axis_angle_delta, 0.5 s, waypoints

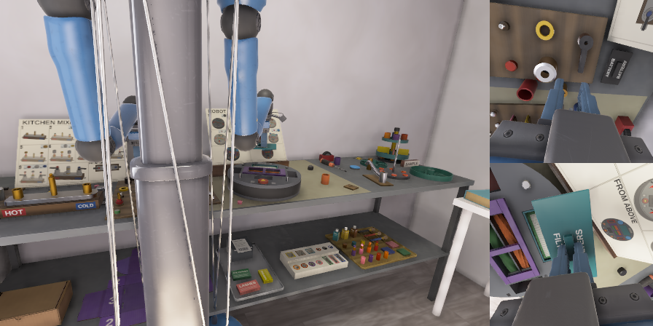R 422 -461 177, 15 -11 -98, 89 -41 18, 11. L 428 111 126, 6 -1 -100, 100 -6 6, 24. Base. Camera -702 28 422, 91 -32 -28, -32 -95 4

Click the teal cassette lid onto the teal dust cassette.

right position: -3.8 -0.2 -4.9; rotation: 0.54 0.84 0.00 8.0; gripper: 0.0
left position: 9.1 -0.2 0.0; rotation: 0.12 0.99 0.00 3.2
base: 0.0 0.0 0.0
